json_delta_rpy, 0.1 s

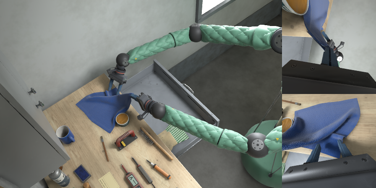R 872 -804 938, 64 20 -74, 30 -95 0, 56. L 828 -624 1039, 20 -95 -24, 5 -24 97, 2. Camera 1169 211 2376, -24 -51 -83, -81 58 -12

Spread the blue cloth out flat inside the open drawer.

{"right": {"position": {"x": 1.2, "y": 0.8, "z": -3.4}, "rotation": {"roll": 0.1, "pitch": 0.1, "yaw": -1.9}}, "left": {"position": {"x": -0.1, "y": -0.1, "z": 0.0}, "grip": 0.00}}
